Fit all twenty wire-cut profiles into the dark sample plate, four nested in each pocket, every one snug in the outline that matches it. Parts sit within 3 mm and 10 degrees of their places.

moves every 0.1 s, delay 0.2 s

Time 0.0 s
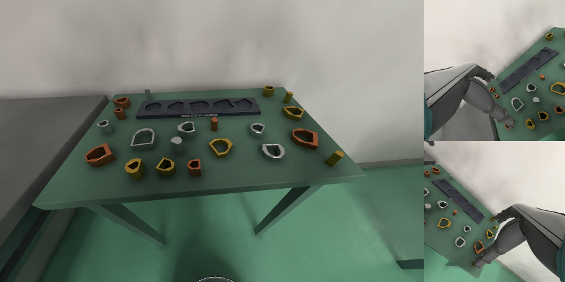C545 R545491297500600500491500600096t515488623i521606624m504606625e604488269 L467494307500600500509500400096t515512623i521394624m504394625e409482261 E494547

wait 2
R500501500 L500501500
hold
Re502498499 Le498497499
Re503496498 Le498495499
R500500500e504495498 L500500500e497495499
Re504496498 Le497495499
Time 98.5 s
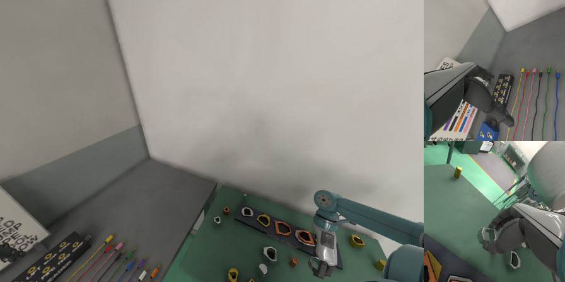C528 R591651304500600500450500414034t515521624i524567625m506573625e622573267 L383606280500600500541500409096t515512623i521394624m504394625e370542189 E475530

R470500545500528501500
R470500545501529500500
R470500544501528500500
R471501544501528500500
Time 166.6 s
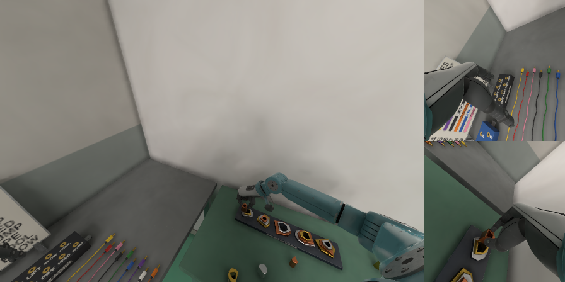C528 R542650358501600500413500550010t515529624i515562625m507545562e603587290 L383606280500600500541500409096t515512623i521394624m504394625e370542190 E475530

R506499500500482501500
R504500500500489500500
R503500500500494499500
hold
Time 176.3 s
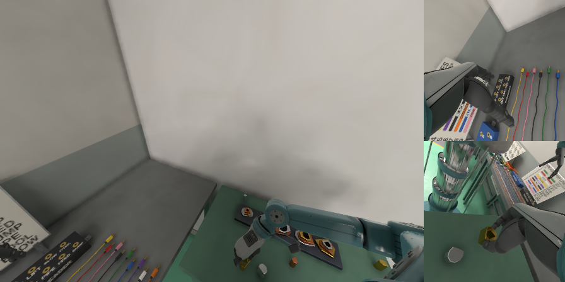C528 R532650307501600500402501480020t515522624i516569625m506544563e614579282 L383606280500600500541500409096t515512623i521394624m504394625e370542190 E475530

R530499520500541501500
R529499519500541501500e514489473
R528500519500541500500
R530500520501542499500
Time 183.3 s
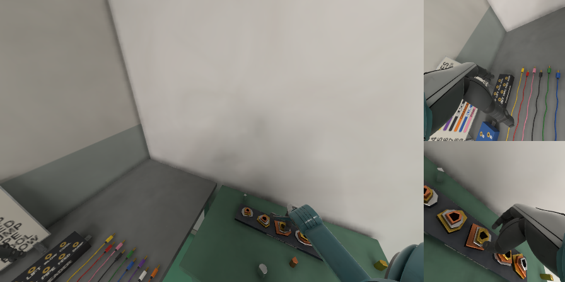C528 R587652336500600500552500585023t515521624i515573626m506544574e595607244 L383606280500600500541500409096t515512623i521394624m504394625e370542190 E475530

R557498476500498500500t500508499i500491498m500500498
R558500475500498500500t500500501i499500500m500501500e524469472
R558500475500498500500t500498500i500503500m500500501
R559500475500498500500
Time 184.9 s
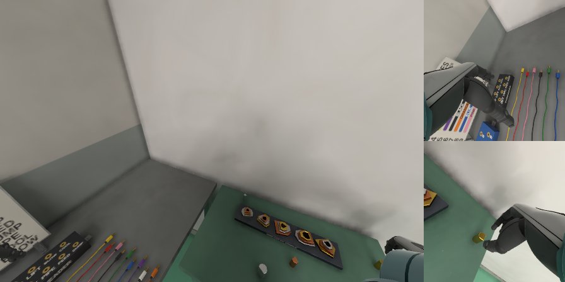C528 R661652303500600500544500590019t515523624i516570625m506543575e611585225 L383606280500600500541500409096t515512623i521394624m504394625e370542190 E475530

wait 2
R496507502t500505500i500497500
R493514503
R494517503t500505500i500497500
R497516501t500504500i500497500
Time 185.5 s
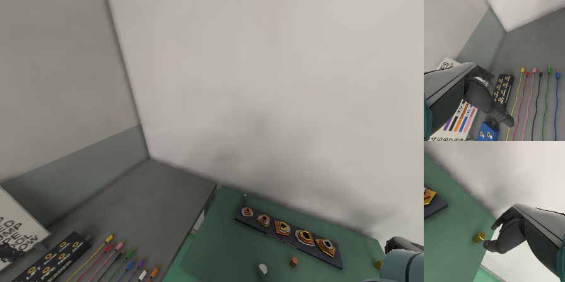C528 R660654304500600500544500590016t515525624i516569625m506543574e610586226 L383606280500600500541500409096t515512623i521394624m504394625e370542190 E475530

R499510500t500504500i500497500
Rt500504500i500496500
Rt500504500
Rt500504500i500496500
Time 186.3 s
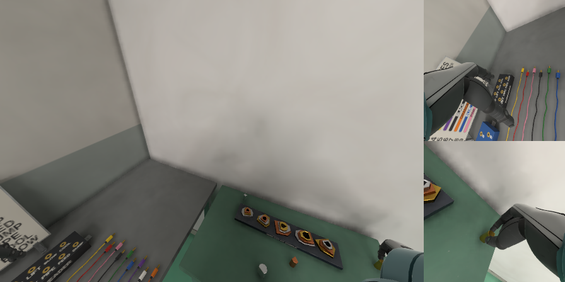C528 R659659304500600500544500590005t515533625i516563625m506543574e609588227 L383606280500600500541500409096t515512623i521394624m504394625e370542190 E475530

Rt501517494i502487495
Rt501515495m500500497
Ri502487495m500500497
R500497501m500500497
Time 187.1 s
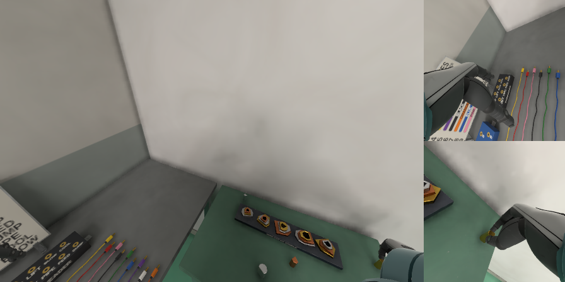C528 R659657304500600500543500590003t515535624i515561625m507544568e610587226 L383606280500600500541500409096t515512623i521394624m504394625e370542190 E475530

R482477506500474500500e503496500
R477484509500467501500m500500497
R475491510500463501500
R474496510500462501500
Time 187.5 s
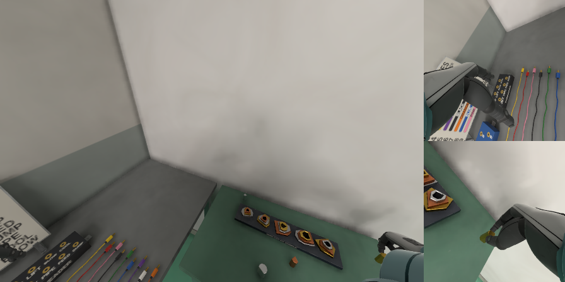C528 R653647306500600500516500599003t515535624i515561625m507544565e612584226 L383606280500600500541500409096t515512623i521394624m504394625e370542190 E475530

R474499510500461500500m500501499
R474500510500461500500
R474500510500462501500
R474500510500462501500
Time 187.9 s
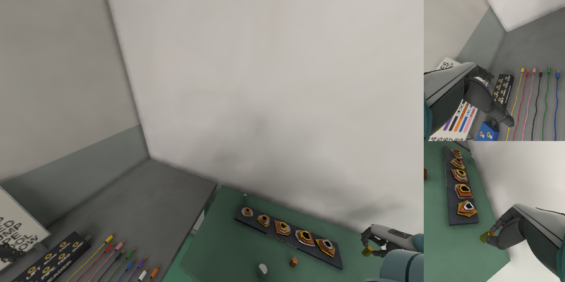C528 R642646311500600500461500592003t515535624i515561625m507544563e616583234 L383606280500600500541500409096t515512623i521394624m504394625e370542190 E475530

R474499510500462500500
R474499510500462500500
R474500510500462500500
R476500509500464500500
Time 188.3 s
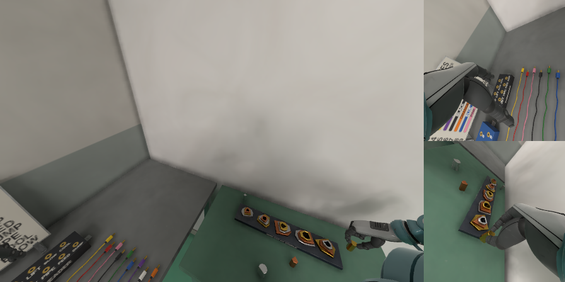C528 R632646314500600500423499563003t515535624i515561625m507545563e618582243 L383606280500600500541500409096t515512623i521394624m504394625e370542190 E475530

R479499508500468500500
R483499506500475500500
R488499504500482500500
R492500502500489500500e502495511
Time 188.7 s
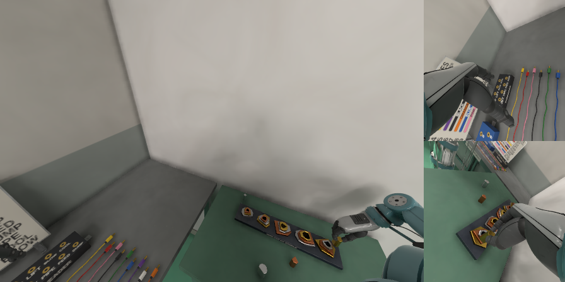C528 R621646319499600501401499512003t515535624i515561625m507545563e620580258 L383606280500600500541500409096t515512623i521394624m504394625e370542190 E475530

R496500502500494500500
R498500501
R499499501500499500500
hold
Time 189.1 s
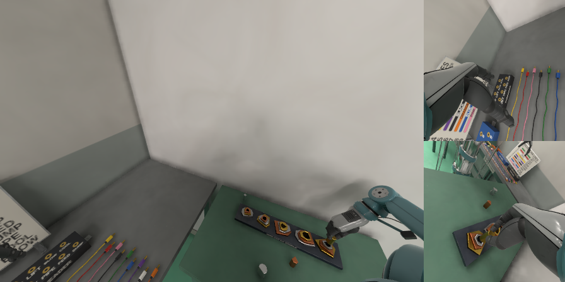C528 R618646320500600501400500497003t515535624i515561625m507545563e621578261 L383606280500600500541500409096t515512623i521394624m504394625e370542190 E475530

hold
hold
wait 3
R501504499500501502500
R501508499500502504500
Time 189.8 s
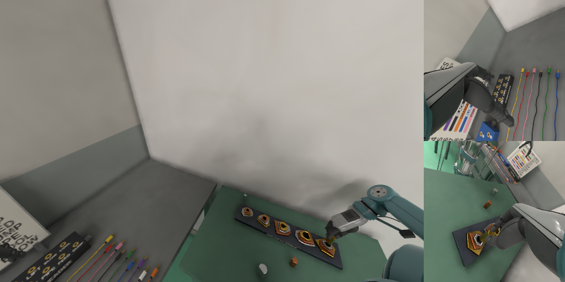C528 R618646320500600501400500496003t515535624i515561625m507545563e621578261 L383606280500600500541500409096t515512623i521394624m504394625e370542190 E475530

R501508500
R501506500
R500503500500499500500
R500501500500498500500
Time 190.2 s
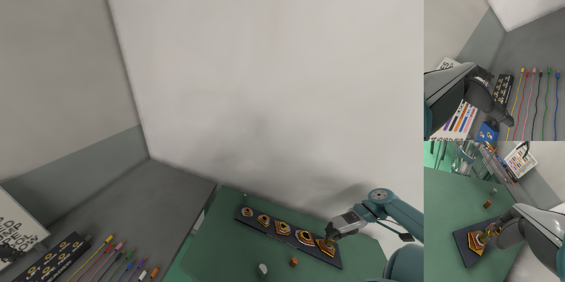C528 R618648320496600501400496498003t515535624i515561625m507545563e620580262 L383606280500600500541500409096t515512623i521394624m504394625e370542190 E475530

R500501500500501499500
R500501499500505499500
R501501499500503500500
R501501500500499501500
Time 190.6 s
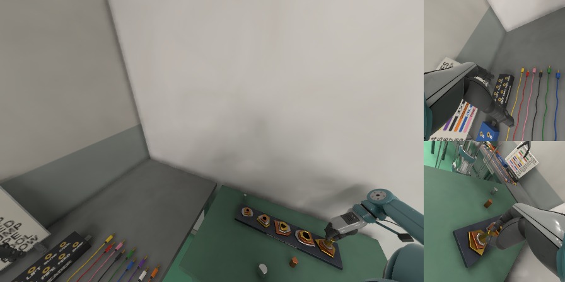C528 R618649320497600501400497500003t515535624i515561625m507545563e619580262 L383606280500600500541500409096t515512623i521394624m504394625e370542190 E475530

R500501501500496500500
R500501501500495500500
R500501500500499500500
R500500500500503500500
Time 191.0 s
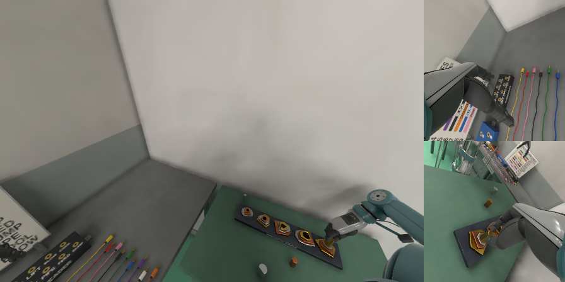C528 R619650320496600500400496496003t515535624i515561625m507545563e619580264 L383606280500600500541500409096t515512623i521394624m504394625e370542190 E475530

hold
hold
hold
R500505500
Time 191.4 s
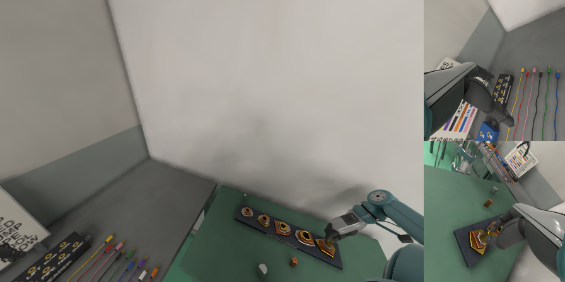C528 R619650320496600501400496499003t515535624i515561625m507545563e619580263 L383606280500600500541500409096t515512623i521394624m504394625e370542190 E475530

R500510500
R500513500
R500513500
R500510500
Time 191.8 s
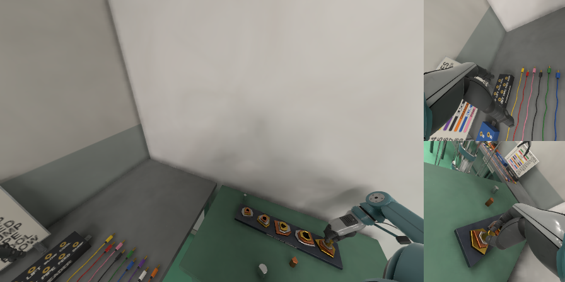C528 R619653320496600500400496499003t515535624i515561625m507545563e618582264 L383606280500600500541500409096t515512623i521394624m504394625e370542190 E475530

R500506500
hold
hold
hold
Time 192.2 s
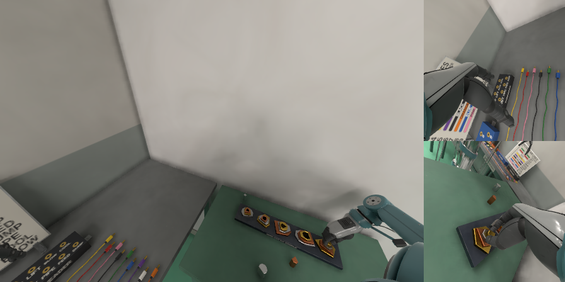C528 R619656320496600501400496499003t515535624i515561625m507545563e617583266 L383606280500600500541500409096t515512623i521394624m504394625e370542190 E475530

Rt501507498i501493498
R500499500t500499500i500499500
Ri500501500
Rt500499500i500502500
Rt500499500i500502500
Rt500497500i500503500
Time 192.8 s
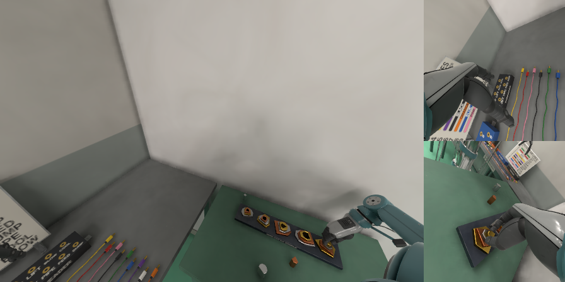C528 R619656320496600501400496499006t515533624i515563625m507545563e617583266 L383606280500600500541500409096t515512623i521394624m504394625e370542190 E475530

Rt500494500i500504500m500500503
Rt500494500m500499506
hold
R500497500t500495500i500504500m500500504
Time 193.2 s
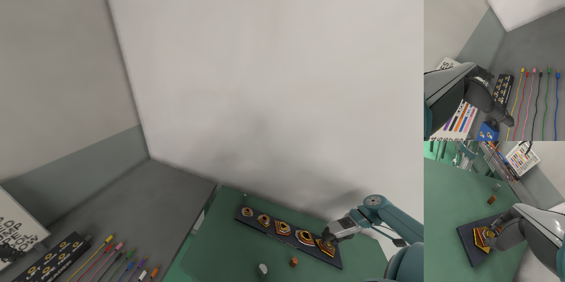C528 R619656320496600501400496499013t515528624i515567625m507544566e617583266 L383606280500600500541500409096t515512623i521394624m504394625e370542190 E475530

R500492500
R495488498m500500502
R487485496500499500500m499500505
R474487493500498499500
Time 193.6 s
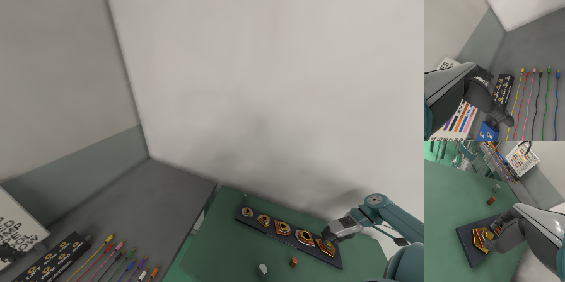C528 R618654320496600501400496499019t515524624i515571625m507544569e618583265 L383606280500600500541500409096t515512623i521394624m504394625e370542190 E475530

R460491490500497499500m500500502e503499477
R449496487500497499500m500500501
R443498485500497500500
R444501486500497500500
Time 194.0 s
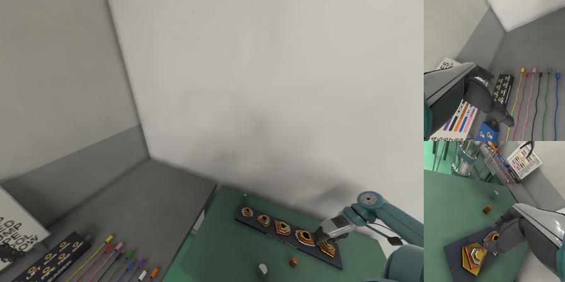C528 R603649316499600500400499495020t515523624i515572625m506544574e619582254 L383606280500600500541500409096t515512623i521394624m504394625e370542190 E475530

R450503487500497500500
R461504490500497500500
R473505493
R483505496
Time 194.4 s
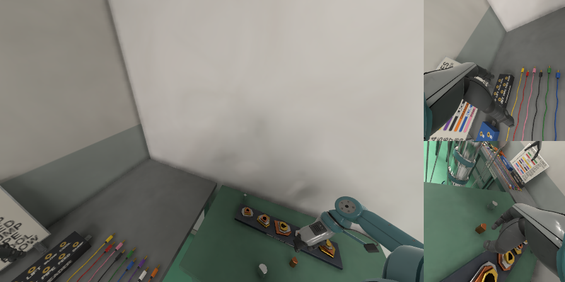C528 R582650311500600500400500490020t515523624i515572625m506543574e617585250 L383606280500600500541500409096t515512623i521394624m504394625e370542190 E475530

R491505498
R497503499499500500500
hold
hold
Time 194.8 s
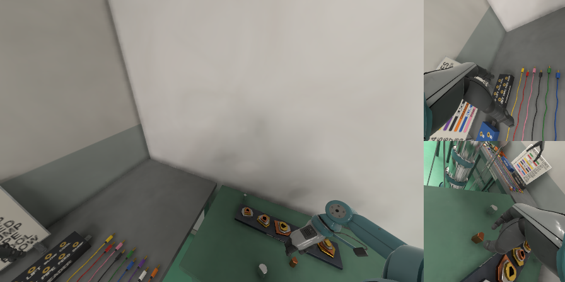C528 R577652310500600500400500490020t515523624i515572625m506543574e616586250 L383606280500600500541500409096t515512623i521394624m504394625e370542190 E475530

R500500500
hold
R500502499t501502500i500498500
R500507496t501504500i500496500
R501513493t500504500
R501517493t500503500i500496500
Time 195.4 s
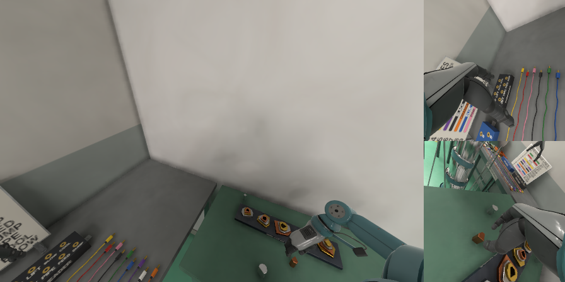C528 R578653309500600499401500490018t515524624i515571625m506543574e616587249 L383606280500600500541500409096t515512623i521394624m504394625e370542190 E475530

R501516496501499500500t500503500i500496500
R500509499t500503500i500496500
R500503500500500500500t500503500i500496500
Rt500503500i500496500
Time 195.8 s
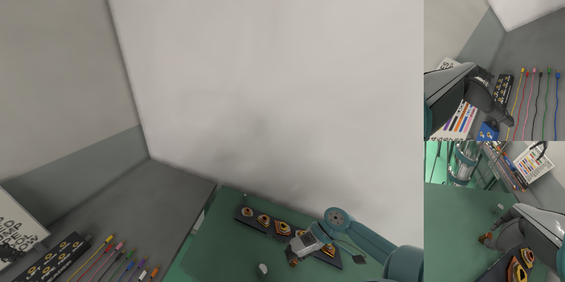C528 R578659307500600500401500489012t515528624i516566625m506543574e614588248 L383606280500600500541500409096t515512623i521394624m504394625e370542190 E475530

Rt500503500i500496500
Rt500503500i500495500
Rt500499500i500495500
Rt500502499i500497499
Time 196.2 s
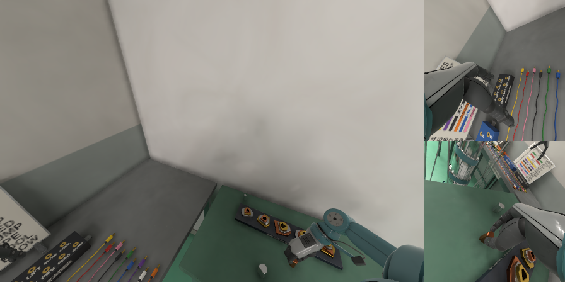C528 R578659307500600500401500490007t515531624i516562625m506543574e614589248 L383606280500600500541500409096t515512623i521394624m504394625e370542190 E475530

Rt500509498i501492497m500500498
Rt501516495i502488495m500500497
Rt501516495i502487495m500500497
Rt502516495i503486495m500500497
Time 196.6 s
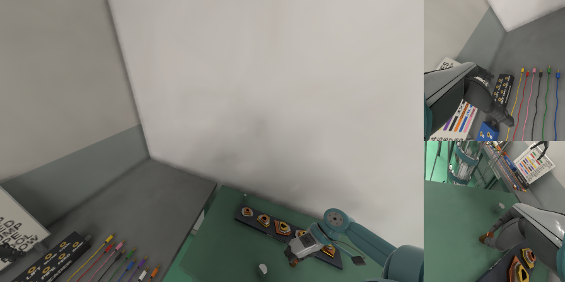C528 R578659307500600500401500490006t515531624i516559625m506544574e614588248 L383606280500600500541500409096t515512623i521394624m504394625e370542190 E475530

R500497500m500500497
R500492501500501500500i502486495m500500497
R500484503500504500500m500500497
R500476508500509500500
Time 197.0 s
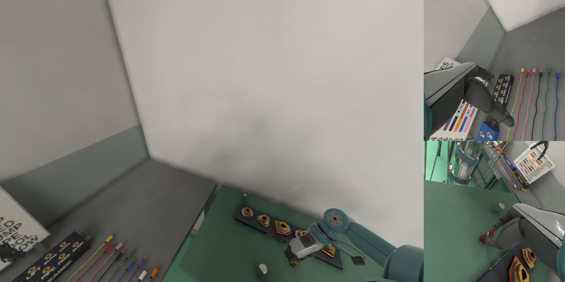C528 R578658307500600500401500490004t515532624i517559625m506544569e615588248 L383606280500600500541500409096t515512623i521394624m504394625e370542190 E475530

R501473515500518500500m500500497
R502477524500527500500
R503485530500534500500m500500497
R503491533500538500500
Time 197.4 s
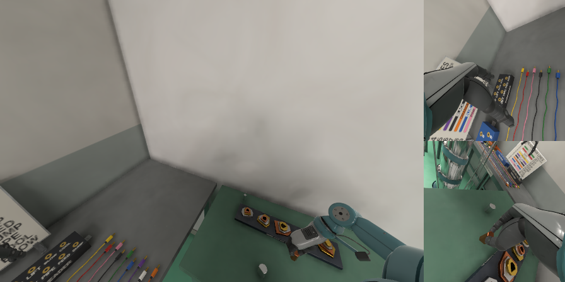C528 R578649312500600500400500509004t515532624i516559625m506544566e616587246 L383606280500600500541500409096t515512623i521394624m504394625e370542190 E475530

R503496534501539500500
R503498535501539500500m500501498
R502500532501537500500
R502500529501533500500
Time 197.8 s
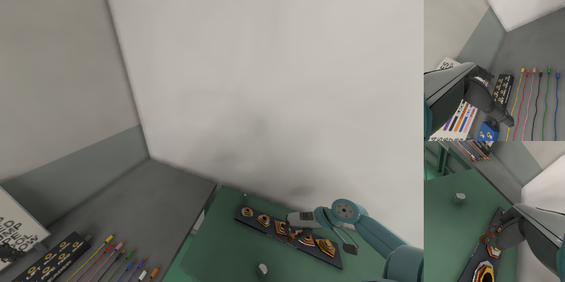C528 R580646326500600500419500559004t515532624i516559625m506544564e612591245 L383606280500600500541500409096t515512623i521394624m504394625e370542190 E475530

R502500523501527500500
R501500516500519500500
R500499510500512500500
R500499506501507499500
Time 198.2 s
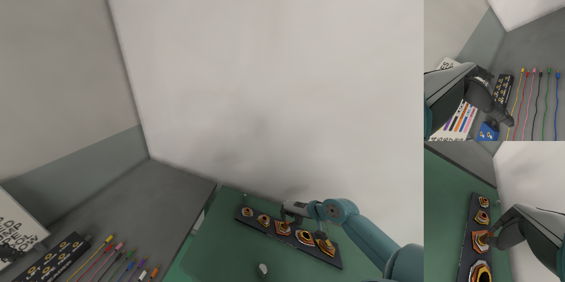C528 R581646337500600500453500588005t515532624i516559625m506545562e606598247 L383606280500600500541500409096t515512623i521394624m504394625e370542190 E475530

R500500503
R500500501500501500500
hold
hold
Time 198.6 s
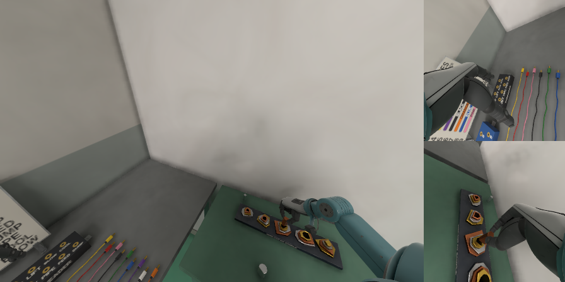C528 R581646339500600500461500592005t515532624i516559625m506545562e605599247 L383606280500600500541500409096t515512623i521394624m504394625e370542190 E475530

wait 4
R501504499501501500500
R501508498502502500500
R500508498
R500505500
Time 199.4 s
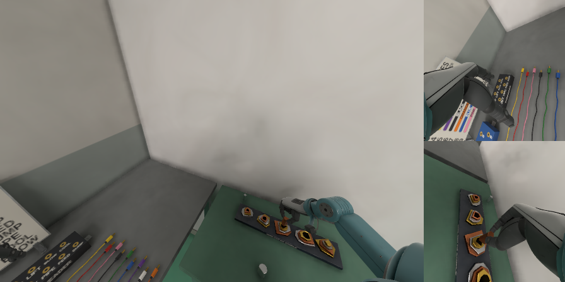C528 R581646339500600500461500592005t515532624i516559625m506545562e604599247 L383606280500600500541500409096t515512623i521394624m504394625e370542190 E475530

R500502501500499500500
R499501500500498500500
R499501499500501500500
R500501499500504500500
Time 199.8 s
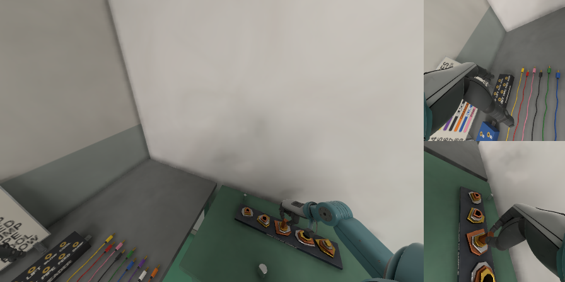C528 R581649339500600502462499592005t515532624i516559625m506545562e603600246 L383606280500600500541500409096t515512623i521394624m504394625e370542190 E475530

R501501499500502500500
R501501500500499500500
R501501501500497500500
R500501501500497500500
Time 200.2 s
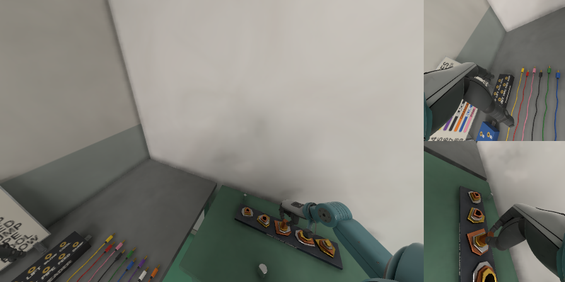C528 R581649338500600502464499593005t515532624i516559625m506545562e603601245 L383606280500600500541500409096t515512623i521394624m504394625e370542190 E475530

R500501500500499500500
R499501499500501500500
R499500500500502500500
hold
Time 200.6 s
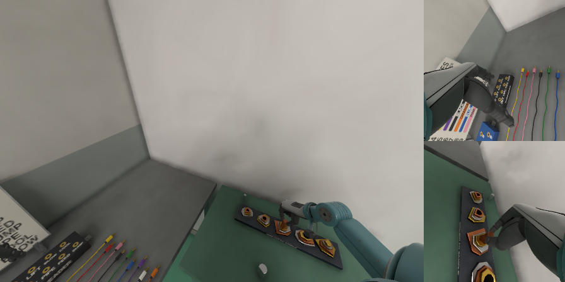C528 R581650339500600502461499592005t515532624i516559625m506545562e603600246 L383606280500600500541500409096t515512623i521394624m504394625e370542190 E475530

hold
hold
R500505500
R500510500
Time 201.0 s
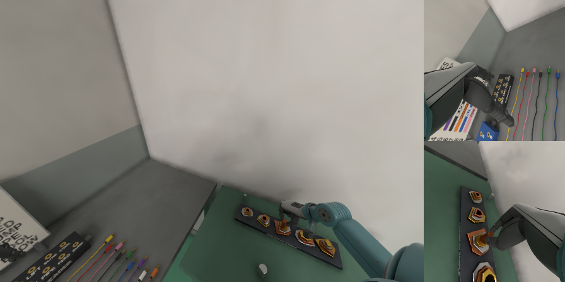C528 R581650339500600502463499593005t515532624i516559625m506545562e603601246 L383606280500600500541500409096t515512623i521394624m504394625e370542190 E475530

R500512500
R500512499
R500510500
R500506500
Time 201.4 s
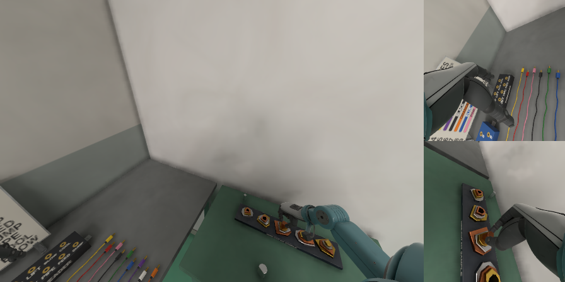C528 R581654339500600501463499593005t515532624i516559625m506545562e602601246 L383606280500600500541500409096t515512623i521394624m504394625e370542190 E475530

hold
hold
Rt502511497i502489497
R500499500t501504499i501496499
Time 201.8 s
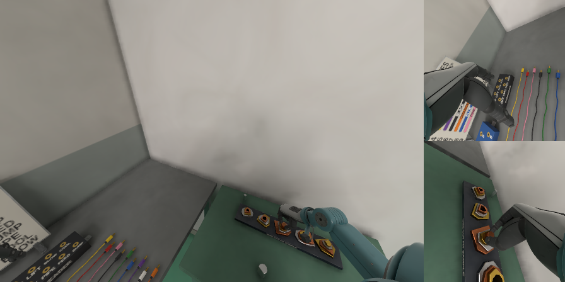C528 R581656339500600502463499593005t515532624i516559625m506545562e601602246 L383606280500600500541500409096t515512623i521394624m504394625e370542190 E475530

Rt500499500i500501500
Rt500499500
Rt500498500i500501500
Rt500498500i500502500
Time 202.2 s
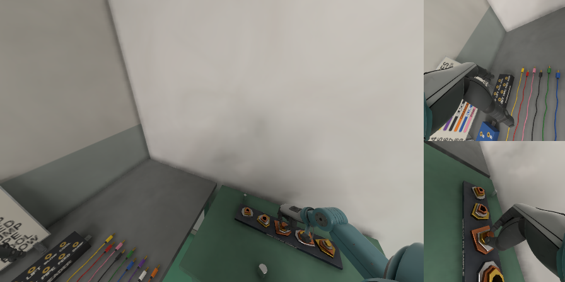C528 R581656339500600501463499593007t515531624i516561626m506545562e601602246 L383606280500600500541500409096t515512623i521394624m504394625e370542190 E475530

Rt500495500i500506500m500500502
Ri499506500
Rm500499507
Rm500497506
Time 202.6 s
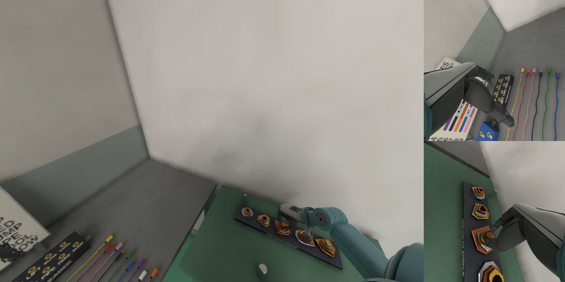C528 R581656339500600502463499593014t515527624i516566626m506545564e601602246 L383606280500600500541500409096t515512623i521394624m504394625e370542190 E475530

R500497500t500497500i500503500m500499507
R500492500i500503500m500500505
R504488495500501500500m500501504
R511487486500502500500
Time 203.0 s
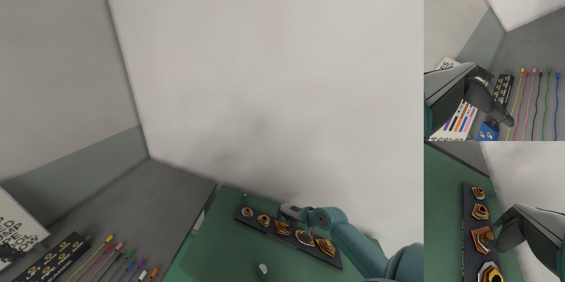C528 R581654339500600502463499593018t515524624i515570626m506543572e602602246 L383606280500600500541500409096t515512623i521394624m504394625e370542190 E475530

R519489474500504500500
R528491462500506501500m500500501
R533495453500507501500
R535498448499507500500e495479448
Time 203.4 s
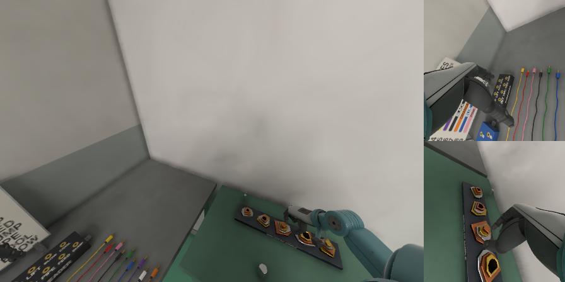C528 R589650328500600502468498595019t515523624i515571626m506543574e604597234 L383606280500600500541500409096t515512623i521394624m504394625e370542189 E475530

R534500445499507500500e487481448
R533500443499508500500e477485450
R531501442499508500500e475483452
R529501441499508500500
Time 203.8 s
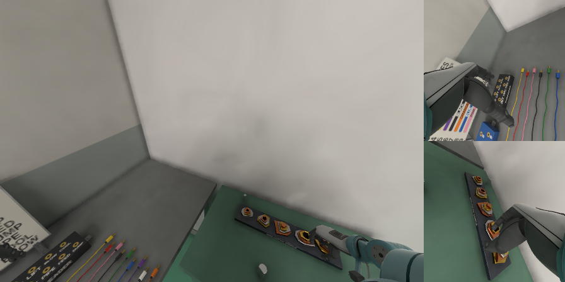C528 R601649308500600501477499597019t515523624i515571626m506543574e601591218 L383606280500600500541500409096t515512623i521394624m504394625e370542190 E475530

R528501439500508500500
R527500438500508500500e472477465
R525501437499508500500e472479470
R523501435499507500500e470483475
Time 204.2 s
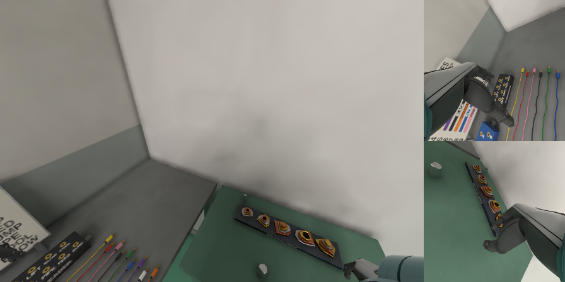C528 R614649280500600501490499599019t515523624i515571626m506543574e588579196 L383606280500600500541500409096t515512623i521394624m504394625e370542190 E475530

R521502437499507500500e470490481
R518503442499507500500e471497487
R513505452499506500500e480498492
R509505464499504500500
